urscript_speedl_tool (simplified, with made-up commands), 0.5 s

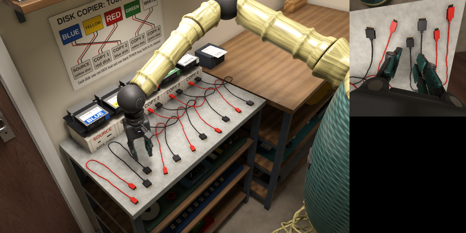R -176 783 732, -1 100 -1, -93 -1 -37, 39. Camera 861, -5 65 76, 100 7 0

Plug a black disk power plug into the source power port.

speedl(in_tool([0.034, 0.007, 0.046, 0.01, 0.00, -0.62]), a=5)
rq_move(166)
